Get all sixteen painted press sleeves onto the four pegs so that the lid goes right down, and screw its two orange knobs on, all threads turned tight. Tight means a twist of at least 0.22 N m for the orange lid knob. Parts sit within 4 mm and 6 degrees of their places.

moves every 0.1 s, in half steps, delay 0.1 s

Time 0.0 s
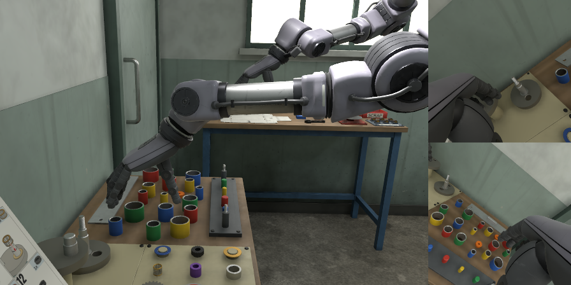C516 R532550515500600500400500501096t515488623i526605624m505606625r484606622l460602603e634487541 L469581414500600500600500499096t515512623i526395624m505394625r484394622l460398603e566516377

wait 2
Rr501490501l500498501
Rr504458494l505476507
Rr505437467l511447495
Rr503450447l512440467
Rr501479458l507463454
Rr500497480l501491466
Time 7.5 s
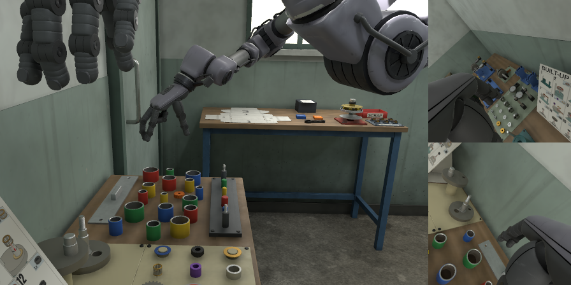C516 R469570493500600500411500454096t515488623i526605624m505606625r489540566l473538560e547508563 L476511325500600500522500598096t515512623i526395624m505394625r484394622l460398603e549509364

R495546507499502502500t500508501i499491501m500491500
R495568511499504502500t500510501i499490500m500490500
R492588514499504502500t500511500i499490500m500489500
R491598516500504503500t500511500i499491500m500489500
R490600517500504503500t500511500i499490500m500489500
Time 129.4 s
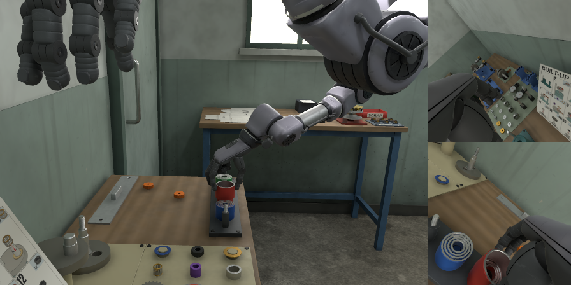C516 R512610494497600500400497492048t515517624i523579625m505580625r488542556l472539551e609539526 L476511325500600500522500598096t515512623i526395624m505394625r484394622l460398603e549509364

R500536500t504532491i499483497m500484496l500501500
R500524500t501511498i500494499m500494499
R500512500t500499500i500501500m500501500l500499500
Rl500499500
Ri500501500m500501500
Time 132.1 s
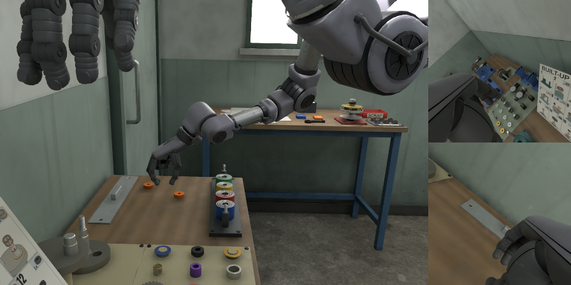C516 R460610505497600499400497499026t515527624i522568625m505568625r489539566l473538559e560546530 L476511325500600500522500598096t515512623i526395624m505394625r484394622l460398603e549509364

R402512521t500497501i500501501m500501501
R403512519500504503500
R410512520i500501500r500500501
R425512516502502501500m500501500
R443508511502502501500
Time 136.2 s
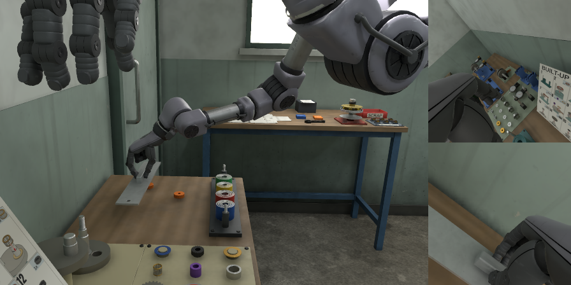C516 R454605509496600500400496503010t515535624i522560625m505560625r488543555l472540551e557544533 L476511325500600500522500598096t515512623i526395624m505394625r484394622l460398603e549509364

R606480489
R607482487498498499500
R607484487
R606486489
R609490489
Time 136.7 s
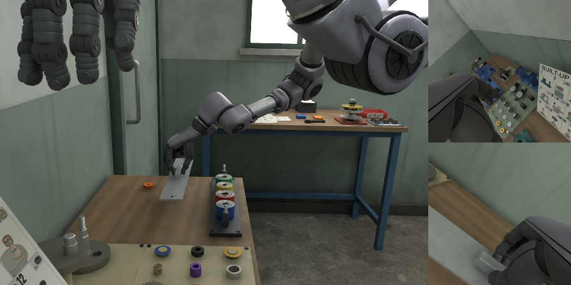C516 R482600506496600500400496502010t515535624i522560625m505560625r488543555l472540551e579537545 L476511325500600500522500598096t515512623i526395624m505394625r484394622l460398603e549509364

R604496488
R594500488
R580500491
R563500493
R550500496
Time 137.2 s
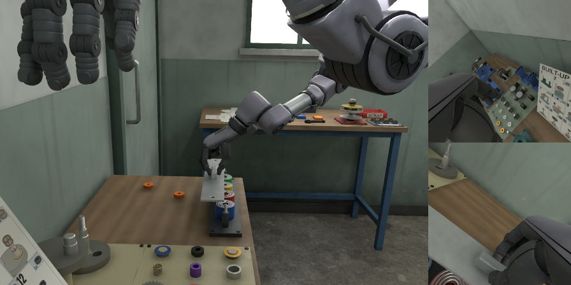C516 R506600504496600500400496502010t515535624i522560625m505560625r488543555l472540551e601532542 L476511325500600500522500598096t515512623i526395624m505394625r484394622l460398603e549509364

R532500496
R520500497t507537481
R508498499
hold
hold
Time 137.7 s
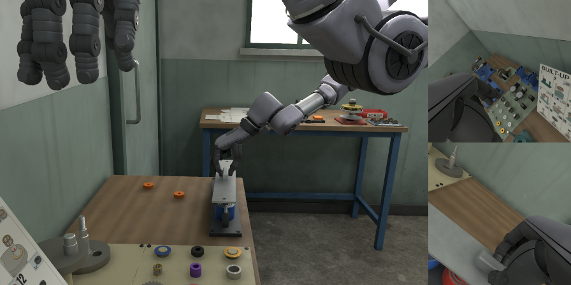C516 R512600503496600500400496502009t516535624i522560625m505559625r488543555l472540551e607530541 L476511325500600500522500598096t515512623i526395624m505394625r484394622l460398603e549509364

hold
R498504499501492498500
R497508500502486497500
R497508500501490498500
R499506502
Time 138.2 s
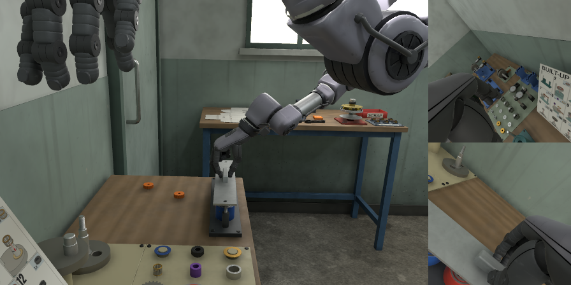C516 R511602503498600501400498495009t516535624i522560625m505559625r488543555l472540551e605530542 L476511325500600500522500598096t515512623i526395624m505394625r484394622l460398603e549509364

R500506500
R500508500
R500510500
R500514500
R500514500
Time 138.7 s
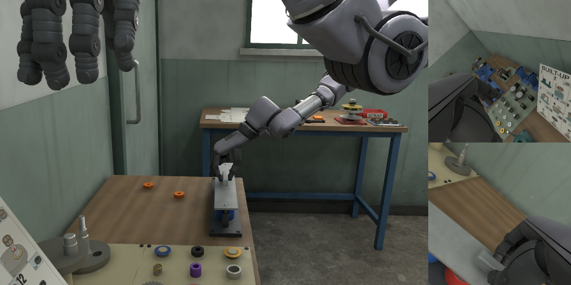C516 R511605503498600501400498495009t516535624i522560625m505559625r488543555l472540551e605531540 L476511325500600500522500598096t515512623i526395624m505394625r484394622l460398603e549509364

R498514499
R500512500
R500510500
R499506502
R499502502
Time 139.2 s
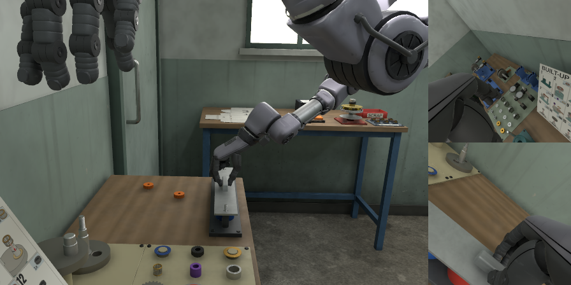C516 R511608503497600500400497495009t516535624i522560625m505559625r488543555l472540551e605533538 L476511325500600500522500598096t515512623i526395624m505394625r484394622l460398603e549509364

R500502500
Rt504537481i498481492
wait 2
Rt502520492i499490496m500490495
R500500500t501500500i500499500m500499500
Ri500501500m500501500
Rt500499500
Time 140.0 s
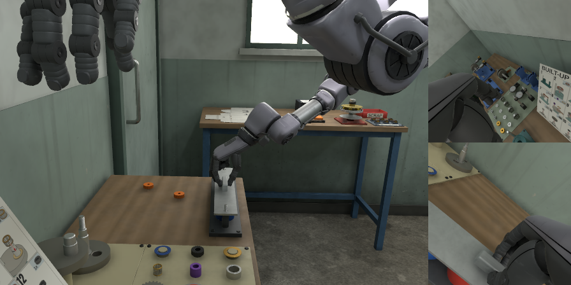C516 R511608503497600500400497495013t516533624i522561625m505560625r488543555l472540551e605533538 L476511325500600500522500598096t515512623i526395624m505394625r484394622l460398603e549509364

Ri500501500m500501500
Ri500501500
Rt500496500i500505500m500505500
Rt499491500i501508500m500509500r500498505l500499504
Rt499492500i501506500m500507500r500499505l501497505
Rt499496500i500502500m500503500r500499505l501498506
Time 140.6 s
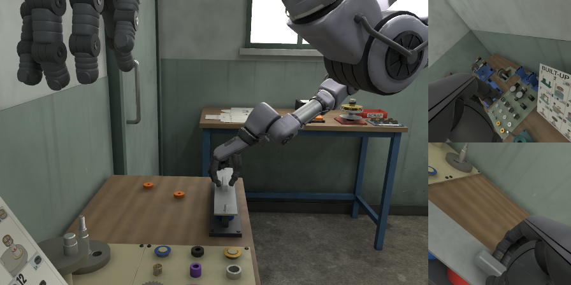C516 R511608503498600500400498495029t515525624i522569625m505568625r488542559l473539554e606533538 L476511325500600500522500598096t515512623i526395624m505394625r484394622l460398603e549509364

R500498500r500499505l500499504
R500490500t500501500r500499505l500500503
R500480500r500499504l500500502
R500462500
R496446502t500498500i500502500m500502500l500500501
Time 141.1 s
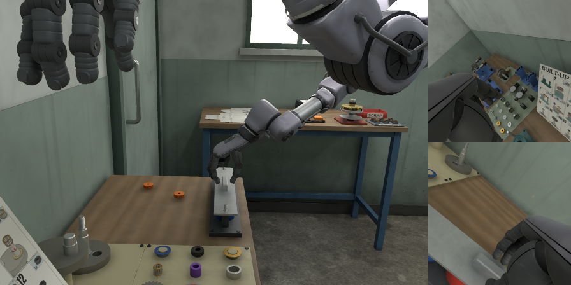C516 R511604503497600500400497495028t515525624i522569625m505569625r489540566l473538559e605531541 L476511325500600500522500598096t515512623i526395624m505394625r484394622l460398603e549509364

R480450508500494500500t500495500i501505500m500505500
R461468514500486500500t500491500i501508500m500508500
R440504519500476500500t500493500
R428536522500472500500
R422550523499472502500
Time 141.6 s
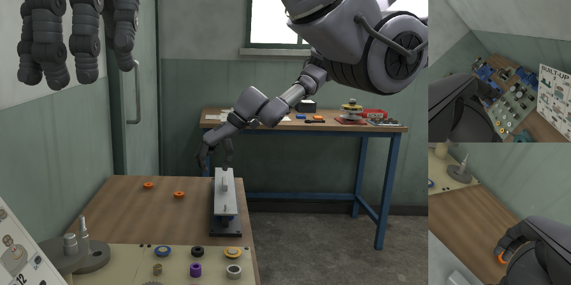C516 R497602507498600500403498477045t515516624i523577625m505577625r489540566l473538560e588524555 L476511325500600500522500598096t515512623i526395624m505394625r484394622l460398603e549509364

R421554525499472502500
R427552524500472500500
R431548522500474500500
R444538517499480502500
R458530514499484502500
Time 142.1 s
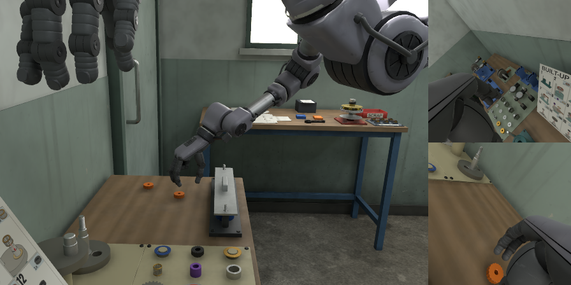C516 R480613513497600498410497457046t515516624i523577625m505577625r489540566l473538560e571531551 L476511325500600500522500598096t515512623i526395624m505394625r484394622l460398603e549509364

R473520510500488500500
R482512504502494501500
R493506503502498501500
hold
hold
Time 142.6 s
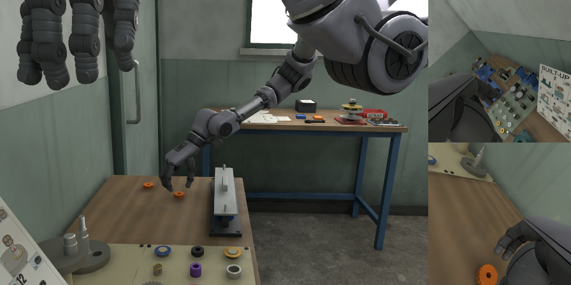C516 R476617514497600498413496452046t515516624i523577625m505577625r489540566l473538560e567533549 L476511325500600500522500598096t515512623i526395624m505394625r484394622l460398603e549509364

hold
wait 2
R501514498t500502500m500499500
R501528498t500507499i500497499m500497499l500500499
R501530498498500499500t500502500i500499500m500498500l500499500
R500524500t500503500i500499500m500498500l500499500
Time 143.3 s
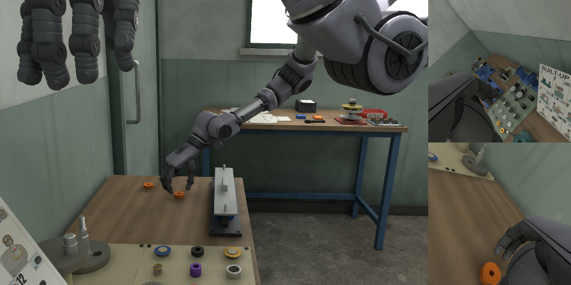C516 R476621514497600498413496452040t515520624i523575625m505575625r489540566l473538559e567536546 L476511325500600500522500598096t515512623i526395624m505394625r484394622l460398603e549509364

R500516503t501511499i500495500m500495499r500500498l500500499
R500508500t500502500i500498500m500498500r500500501l500501500
R500504500t500502500i500496500m500496500r500500501
Rt500497501i500496501m500501501
Rt500498500i500496500
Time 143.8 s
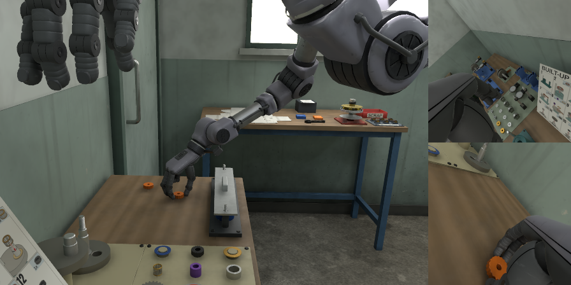C516 R476624514497600498413496452032t515525624i523572625m505571625r489540566l473538559e567537545 L476511325500600500522500598096t515512623i526395624m505394625r484394622l460398603e549509364

Ri500495500
Rt500506499i500496499m500496499
Rt501517496i499492498m500491497r500500497l500500498
Rt502527492i499488497m500487496
Rt503527491i499486496m500489496r500500497l500500497
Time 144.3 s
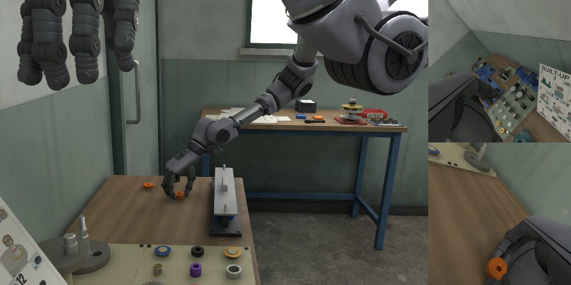C516 R476624514497600498413497452027t515527624i522568625m505569624r489540564l473538558e567537545 L476511325500600500522500598096t515512623i526395624m505394625r484394622l460398603e549509364

Ri499485496m500488496r500500497
Rl500500498
R498498499r500500497l500500498
R500490500r500500497l500500498
R501478498
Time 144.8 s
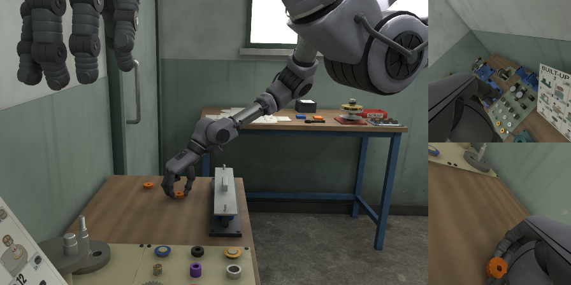C516 R476623514497600498413496452026t514527624i522568625m505569624r489540560l473538554e567537545 L476511325500600500522500598096t515512623i526395624m505394625r484394622l460398603e549509364

R506466492500496500500t504526491r500501497l500501498
R510460483500490500500
R515470476500480500500
R519480469500470500500r500501499l500501498
R523486465500466500500
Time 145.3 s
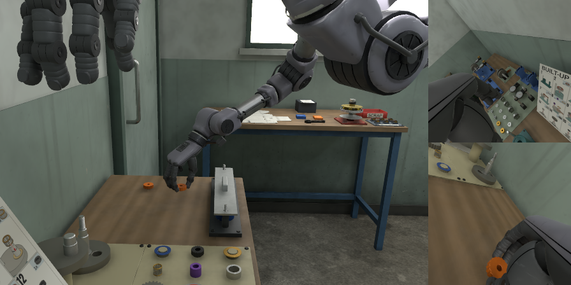C516 R479615509497600498420497440026t515527624i522568625m505569624r488542556l473539552e568531551 L476511325500600500522500598096t515512623i526395624m505394625r484394622l460398603e549509364

R526488460500464500500
R527488458498464499500
R526486457498464499500
R524486459500464500500
R526486457500464500500
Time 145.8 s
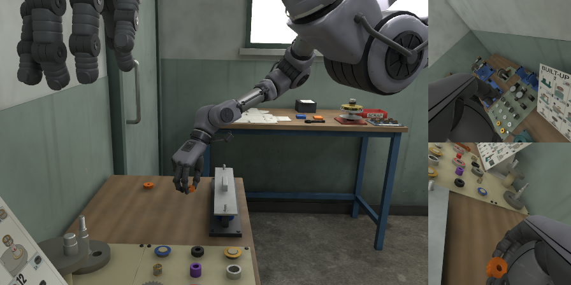C516 R487611498498600497445497416026t515527624i522568625m505569624r488542556l472540551e566530552 L476511325500600500522500598096t515512623i526395624m505394625r484394622l460398603e549509364

R527486458498464499500
R527486458498464499500
R526488457498464499500
R526488457501464498500
R526486457501464498500
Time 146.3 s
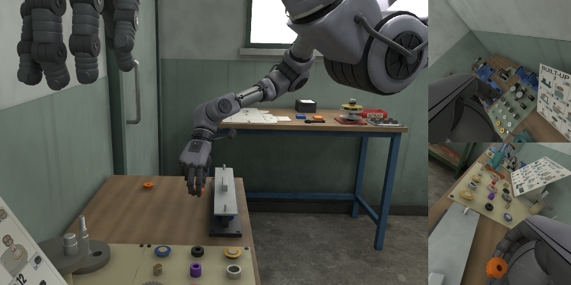C516 R494608486499600497477497403026t515527624i522568625m505569624r488542556l472540551e565534548 L476511325500600500522500598096t515512623i526395624m505394625r484394622l460398603e549509364

R526486460498466499500
R526488460498466499500
R527488458500464500500
R526486457500464500500
R526486457501464498500
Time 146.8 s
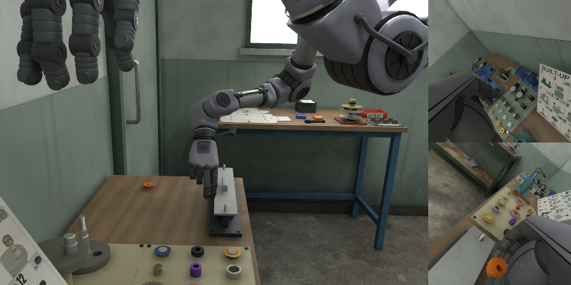C516 R501604474500600496510496401026t515527624i522568625m505569624r488542556l472540551e565541539 L476511325500600500522500598096t515512623i526395624m505394625r484394622l460398603e549509364

R524488459501466498500
R525488461500468500500
R520490468498474499500
R515492476500480497500
R510496483501486498500
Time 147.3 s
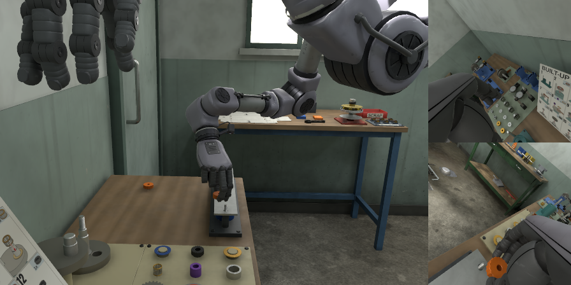C516 R507601465502600496537496407026t515527624i522568625m505569624r488542556l472540551e565549525 L476511325500600500522500598096t515512623i526395624m505394625r484394622l460398603e549509364

R505498489500490500500
R503498495
hold
hold
hold
R507504505501500498500
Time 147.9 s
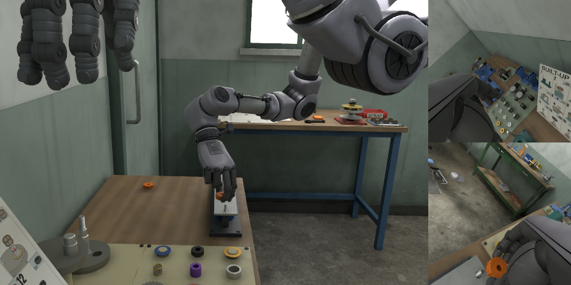C516 R508601463502600496541496409026t515527624i522568625m505569624r488542556l472540551e566550523 L476511325500600500522500598096t515512623i526395624m505394625r484394622l460398603e549509364

R514508508504500498500
R514512508
R509514504
R503512502
R502510501
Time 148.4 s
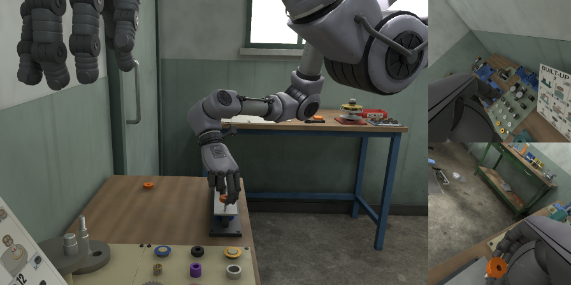C516 R511604465503600498541497409026t515527624i522568625m505569624r488542556l472540551e568551523 L476511325500600500522500598096t515512623i526395624m505394625r484394622l460398603e549509364

R500510500
R500510500
R500508500
R500508500
hold
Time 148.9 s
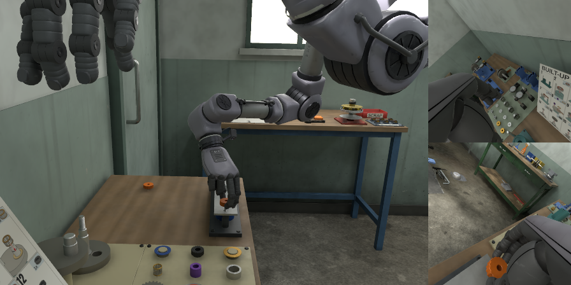C516 R511607465503600498541497409026t515527624i522568625m505569624r488542556l472540551e568551521 L476511325500600500522500598096t515512623i526395624m505394625r484394622l460398603e549509364

hold
hold
R500506500
R500510500
R500510500
R500506500500504500500t505526491i499485495r500501500l500501500
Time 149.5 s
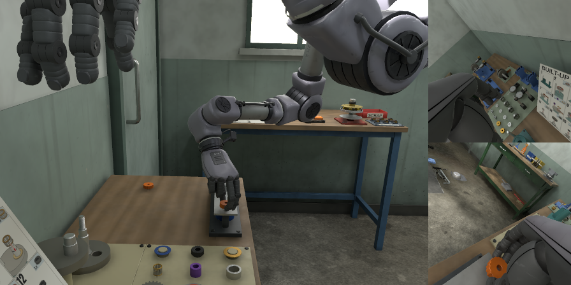C516 R511608465503600498541497409026t515527624i522568625m505569624r488542556l472540551e569551521 L476511325500600500522500598096t515512623i526395624m505394625r484394622l460398603e549509364

R501504498500528500500
R503502500500556500500
R503502500500578500500
R504502498500590500500
R504502498500594500500
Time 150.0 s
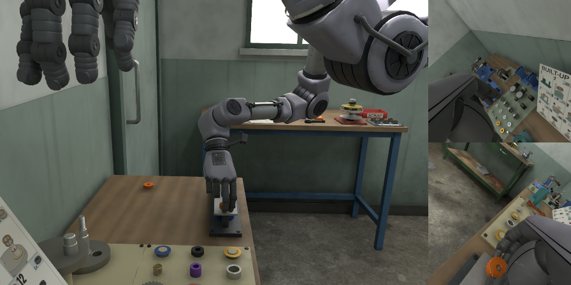C516 R511608465502600497488497401026t516527624i522567625m505568624r488543556l472540551e582549525 L476511325500600500522500598096t515512623i526395624m505394625r484394622l460398603e549509364

R504502498499594502500
R505502496499584502500
R503502495502570501500t502520494i499489497m500492498
R502500497502540501500t501507498i500496499m500497499
R502498497500516500500t501500500i500501500m500500499
